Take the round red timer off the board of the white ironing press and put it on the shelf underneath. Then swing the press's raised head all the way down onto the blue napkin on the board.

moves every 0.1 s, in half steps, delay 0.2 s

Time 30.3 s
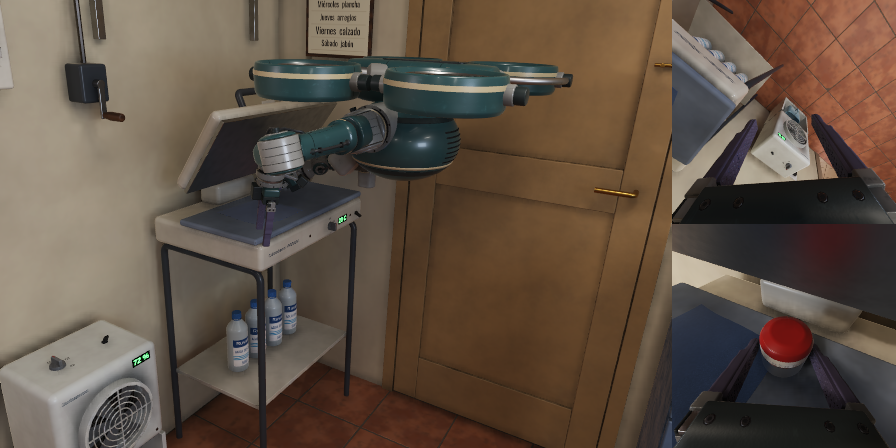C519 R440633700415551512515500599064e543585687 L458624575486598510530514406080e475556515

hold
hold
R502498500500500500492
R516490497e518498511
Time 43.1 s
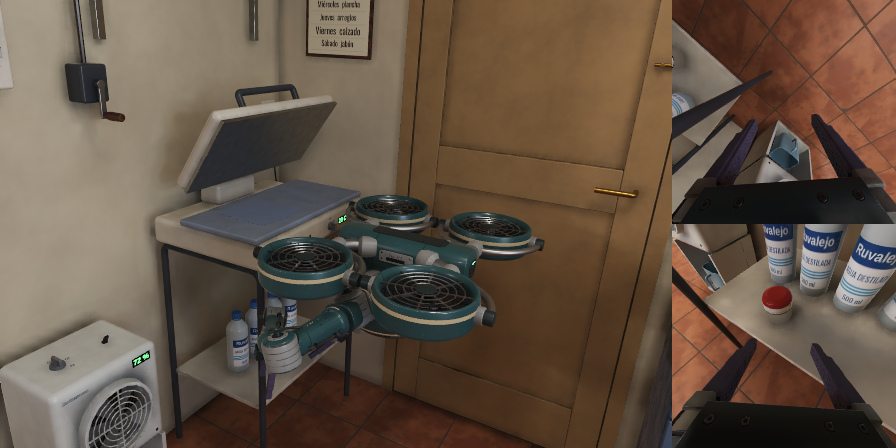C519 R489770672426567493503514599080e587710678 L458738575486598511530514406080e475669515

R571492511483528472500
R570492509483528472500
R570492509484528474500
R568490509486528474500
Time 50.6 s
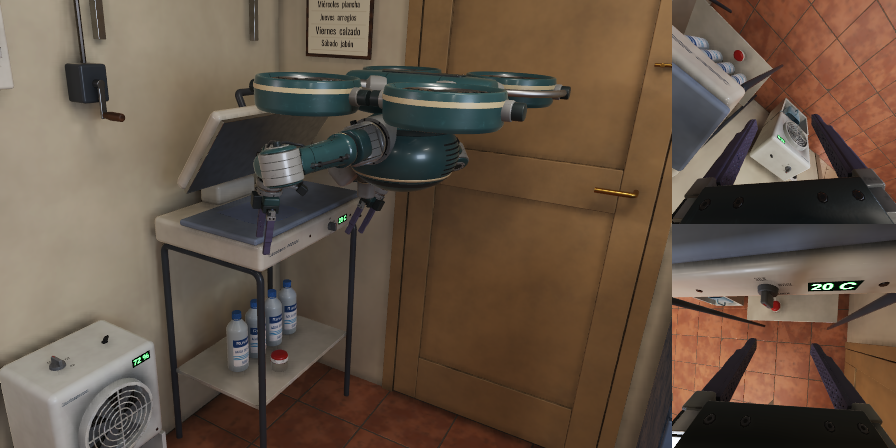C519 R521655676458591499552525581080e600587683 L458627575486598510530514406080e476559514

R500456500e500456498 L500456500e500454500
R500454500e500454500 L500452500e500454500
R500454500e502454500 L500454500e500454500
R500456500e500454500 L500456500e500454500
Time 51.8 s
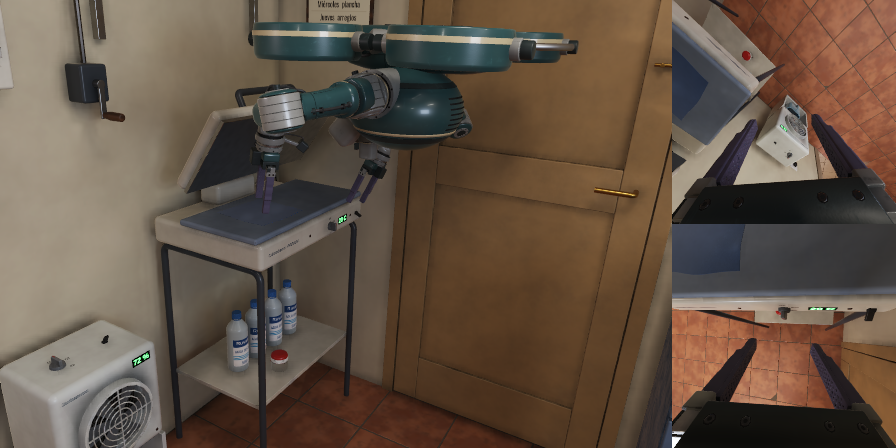C519 R521629676458591499552525581080e600562683 L458601575486598510530514406080e476534514

R500454500e500454500 L500452500e500454500
R500454500e500454500 L500454500e500454500
R500454500e500454500 L500454500e500454500
R500454500e500454498 L500456500e500454500
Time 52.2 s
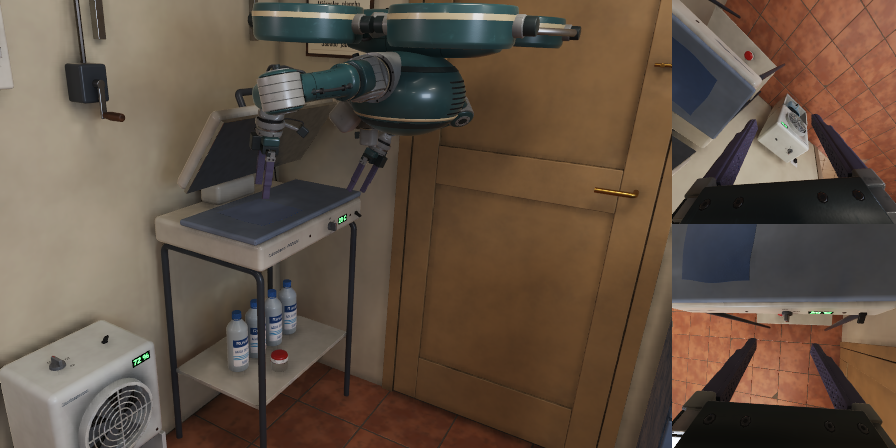C519 R521618676458591499552525581080e600551683 L458591575486598510530514406080e476523514

R500460500e499456496 L500462500e500454500
R500470500e499464496 L500470500e498460502
R500480500e500476498 L500478500e498472500
R500488500e500486500 Le500486500
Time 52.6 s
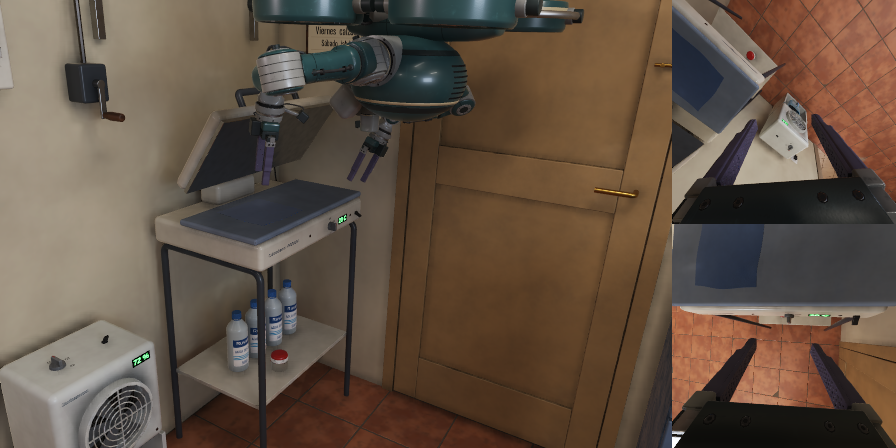C519 R521610676458591499552525581080e600542682 L458583575486598510530514406080e475514515

hold
L500498500
hold
hold
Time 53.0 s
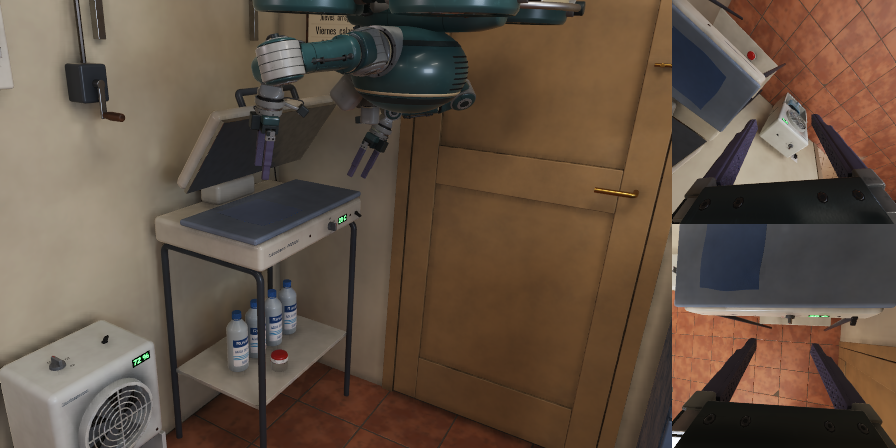C519 R521608676458591499552525581080e600541682 L458581575486598510530514406080e475512515

R492482503496506501492
R483462509494514501500
R470434515490524502500
R462418518486532502500
R457408521484536503492
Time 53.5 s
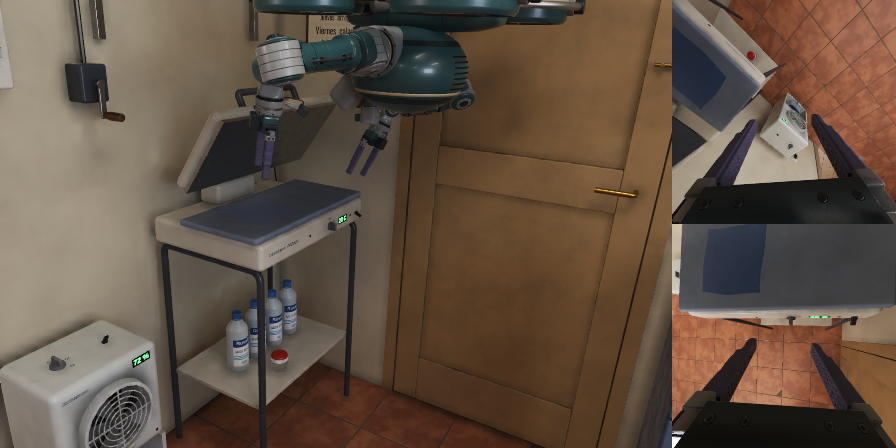C519 R519604677458591499557527578077e599541684 L458581575486598511530514406080e475512515

R455406524484536503500
R453408524485536505492
R449412525485536505500
R443416524482536503495
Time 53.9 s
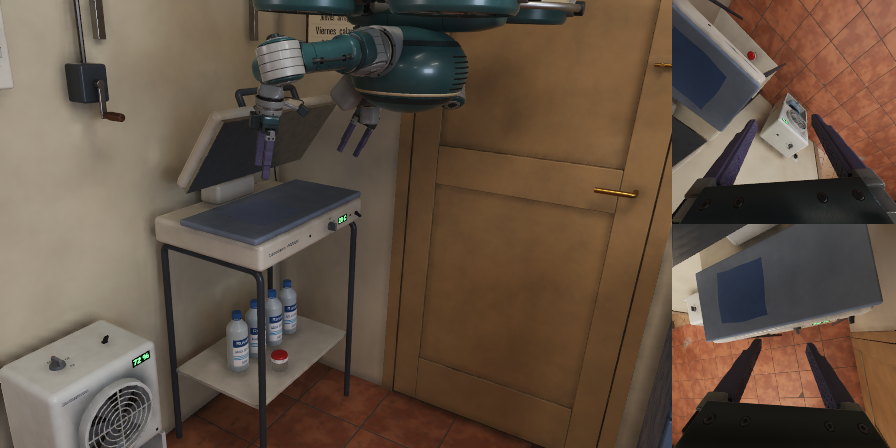C519 R511586682456590500573535559061e590542688 L458580575486598511530514406080e475512515

R439420524482536503500
R431422525484536503500
R427426526484536503500e405472528
R423428525484536503500e411454529
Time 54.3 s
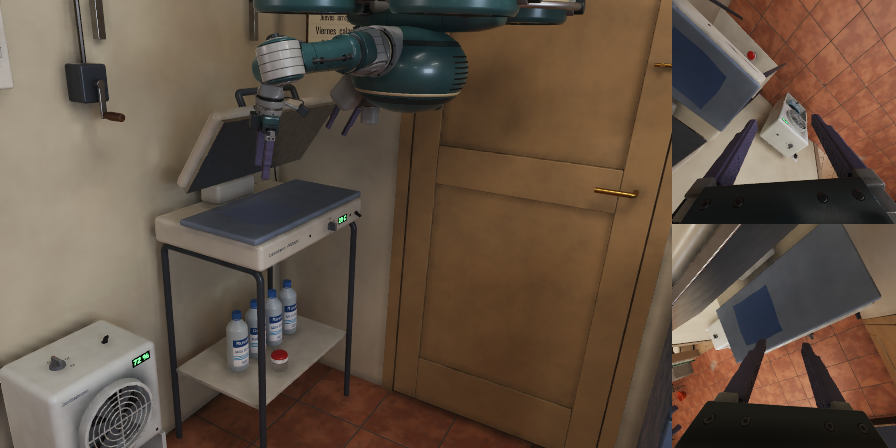C519 R500570686455589501584542535052e573543692 L458580575486598510530514406080e475512515

R422428529485538505500e419444525
R419430527485538505500e419444515
R421430527485538505500e422440509
R421430527485536505500e423442498
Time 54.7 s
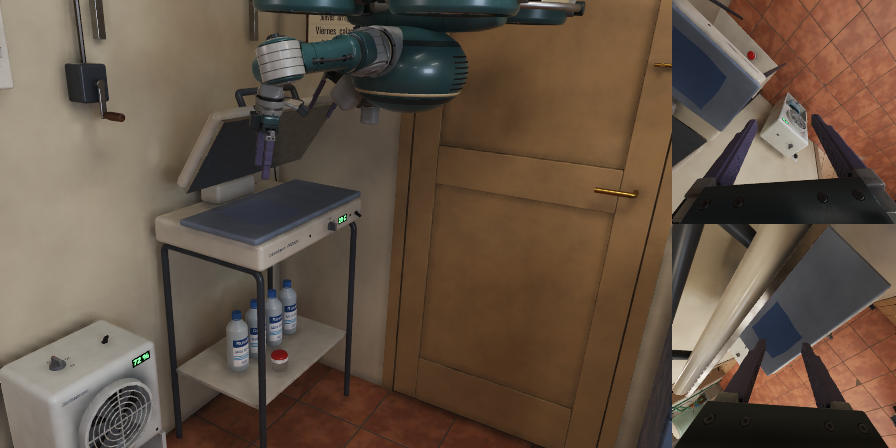C519 R485556691454589502589545509052e556533697 L458580575486598510530514406080e475512515

R419432527485536505500
R419432527485536505500
R421436523485538505500
R427454510485536505500
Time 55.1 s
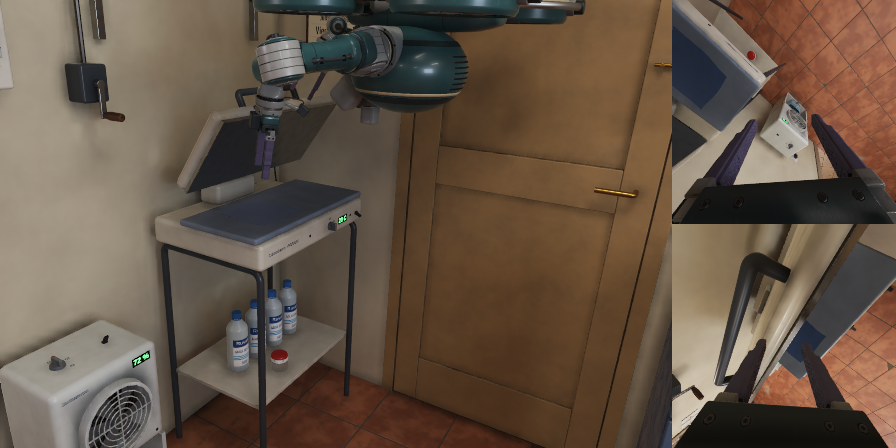C519 R470543696454589504587546482052e540522695 L458580575486598510530514406080e475512515

R431478497487534504500
R440508494490526504500
R449534496497516505500
R460552501
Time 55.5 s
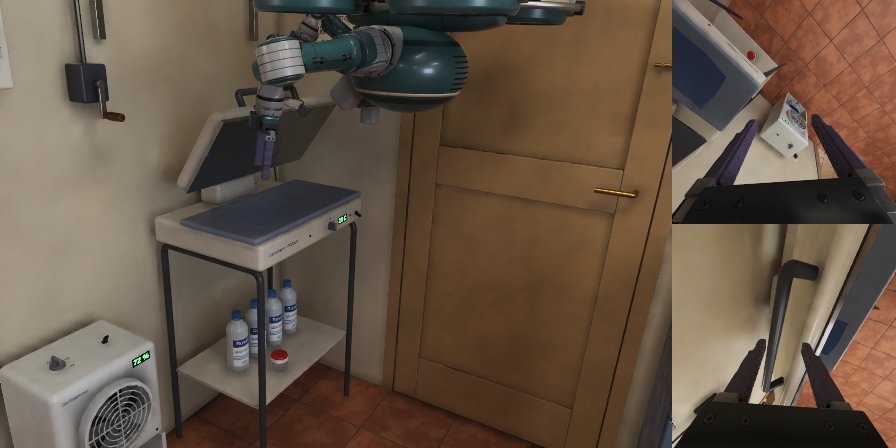C519 R456535698454589506579544458052e529514689 L458580575486598510530514406080e475512515

R466558504500502502500
R472552505
R478540504
R486524502
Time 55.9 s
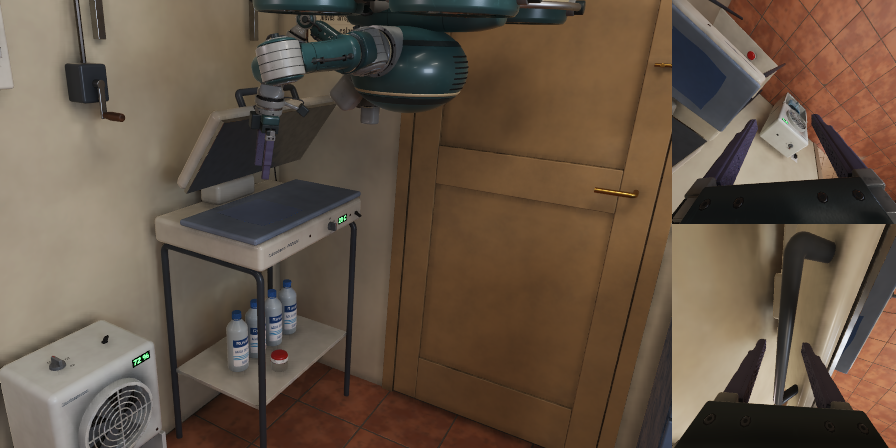C519 R449545698453588507577544454052e526517685 L458580575486598510530514406080e475512515

hold
hold
hold
R500500500500500500492
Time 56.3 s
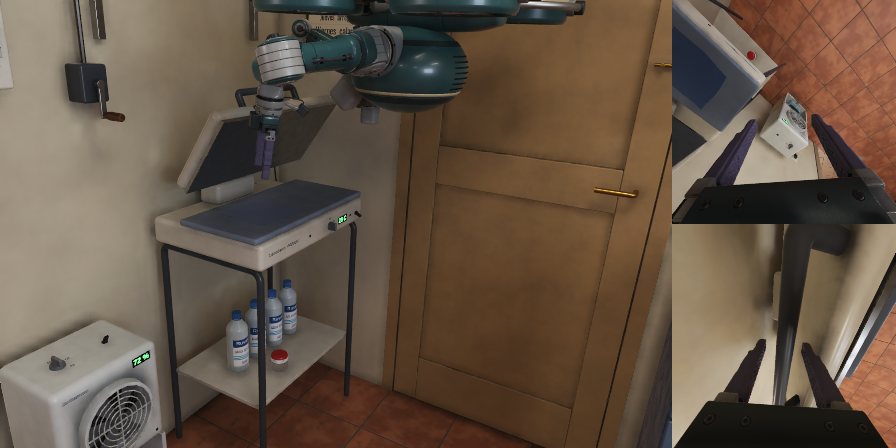C519 R446549698453588507577545454052e525518684 L458580575486598510530514406080e475512515

hold
hold
hold
R500500500500500500492
hold
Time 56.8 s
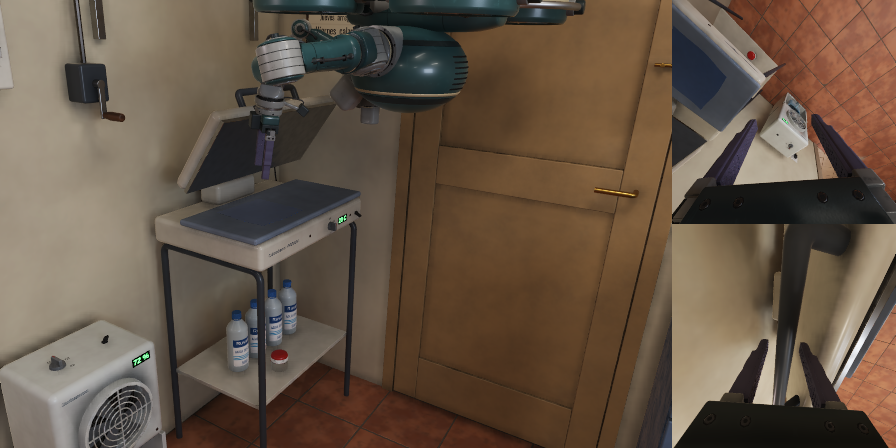C519 R446549698453588507577545454044e525518684 L458580575486598510530514406080e475512515

R500500500500500500492
hold
R500500500500500500492
hold
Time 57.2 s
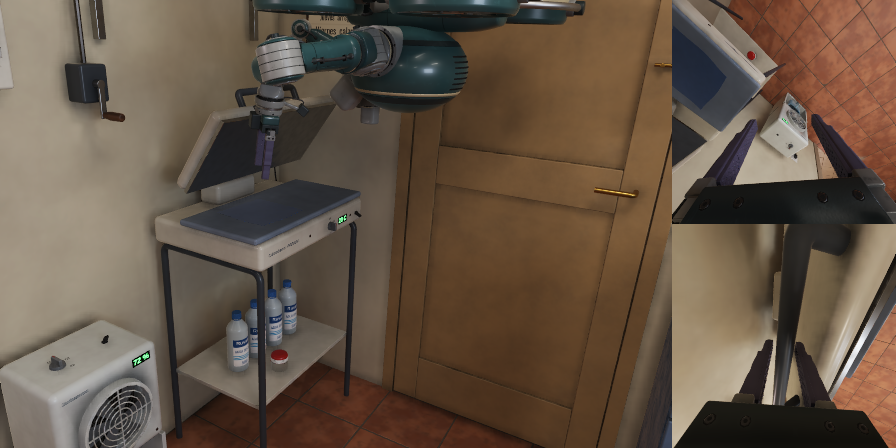C519 R446549698453588507577545454028e525518684 L458580575486598510530514406080e475512515

R500500500500500500492
hold
R502500500
R515510491
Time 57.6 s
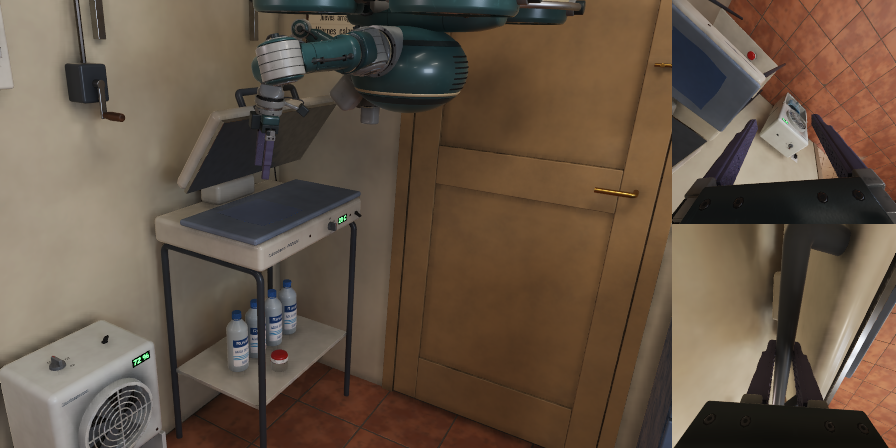C519 R446549698453588507577545454022e525518684 L458580575486598510530514406080e475512515

R531522481
R555540467
R570554458498498498500
R576564455
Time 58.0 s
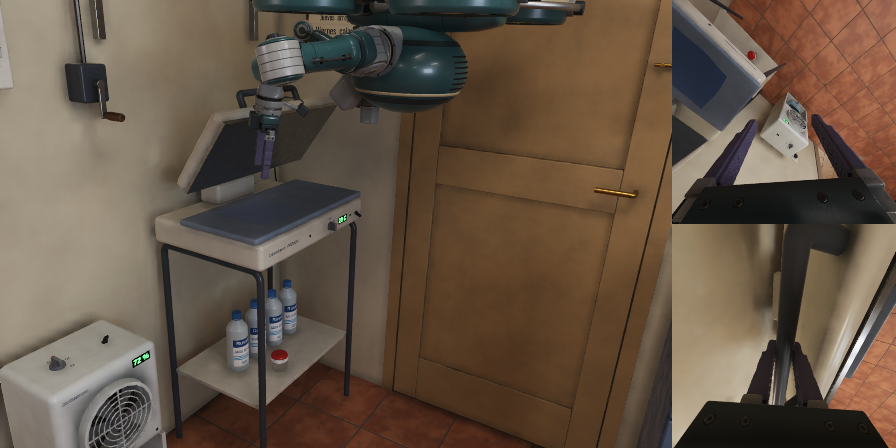C519 R449551696452587508576546454022e530524687 L458580575486598511530514406080e475512515

R574570455
R572578458
R568580460
R563584463
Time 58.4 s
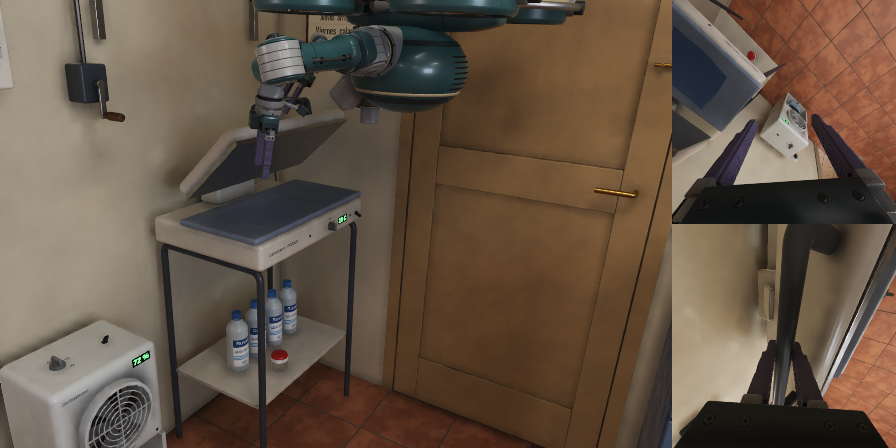C519 R462562688451587507576547454021e543536691 L458580575486598511530514406080e475512515

R559586466
R556590469
R552594471
R548596474
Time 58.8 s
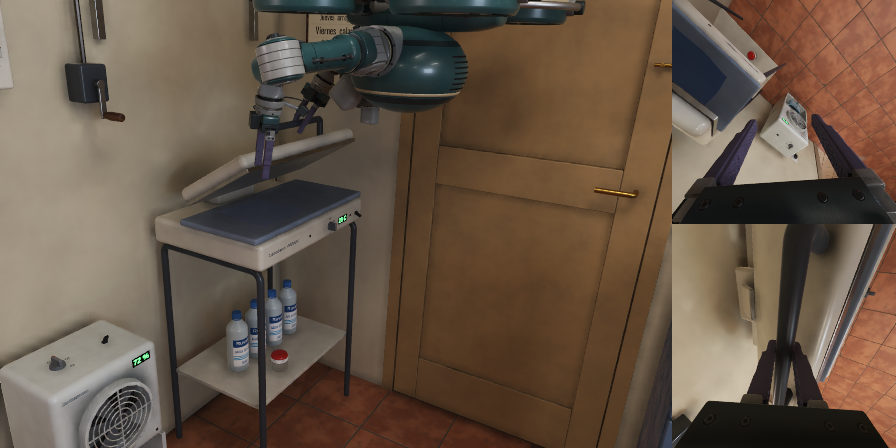C519 R473577682451587507576546454021e555544690 L458580575486598511530514406080e475512515

R545598476
R539598479499500496500
R534598482
R528592485
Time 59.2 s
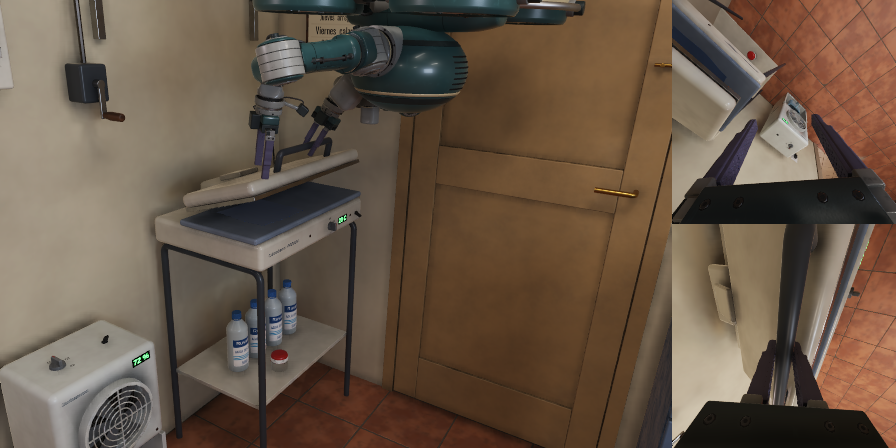C519 R481594677452587506576546454021e565550686 L458580575486598510530514406080e475512515

R522584488
R517564491
R513548494
R510534496
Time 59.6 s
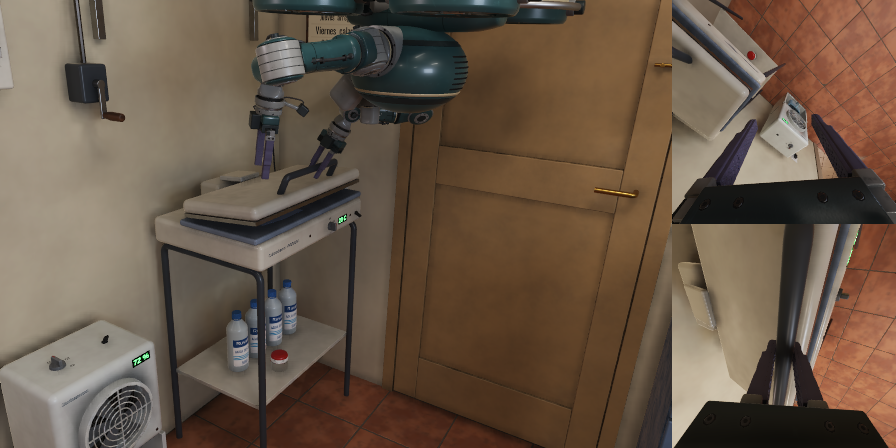C519 R485611674452587506576545454021e569554682 L458580575486598510530514406080e475512515

R510526496
R508516497
hold
hold
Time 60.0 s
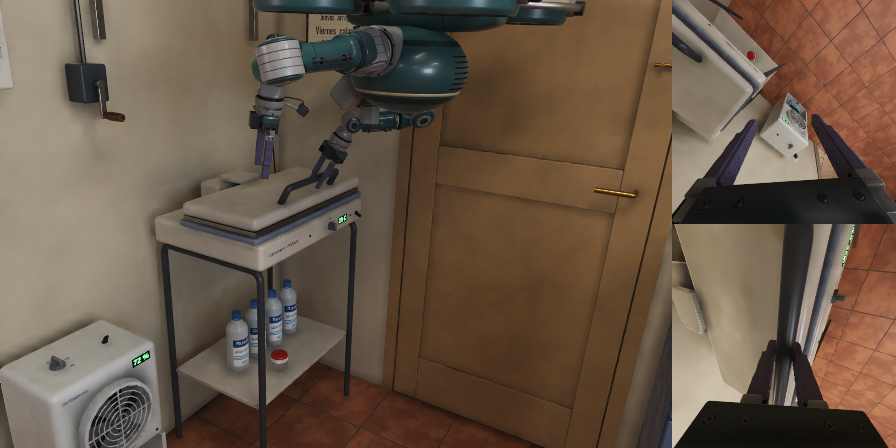C519 R486616674452587506576545454022e569555680 L458580575486598511530514406080e475512515

R508510497499500496540
R508510497499500496540
R508510497499500496540
R504506499500500498540
R498500502500500500540
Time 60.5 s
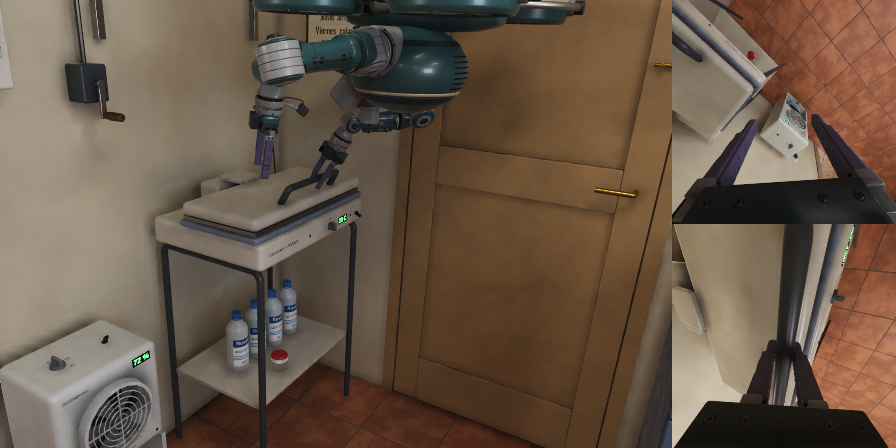C519 R487617674453588506577544454030e569556680 L458580575486598510530514406080e475512515

R498500500500500500536
R500500500
R500500500
hold
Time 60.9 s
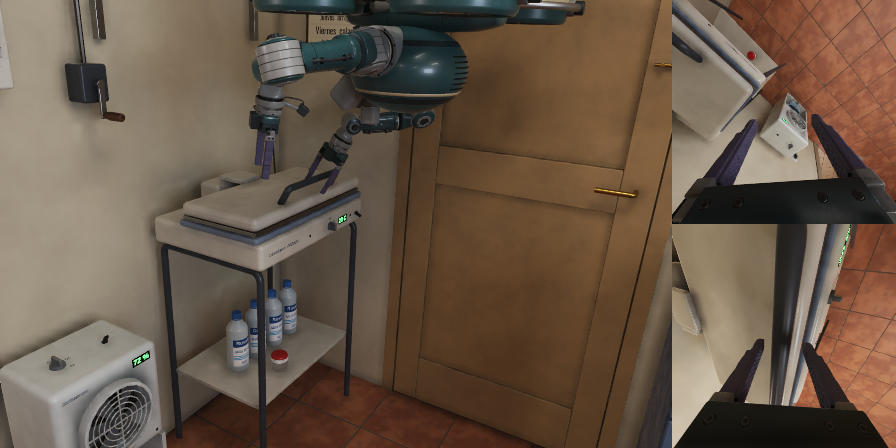C519 R487617674453588506577544454062e569556680 L458580575486598510530514406080e475512515

hold
R502496500
R510480498
R520458499500500502500
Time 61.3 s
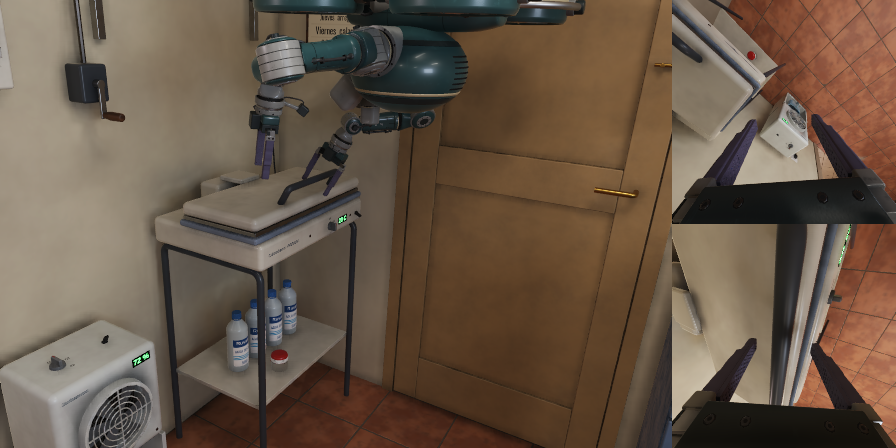C519 R487617674453588506577544454080e569555680 L458580575486598510530514406080e475512515

R530434497
R539420494500500502500e536468533
R546414486
R549418480
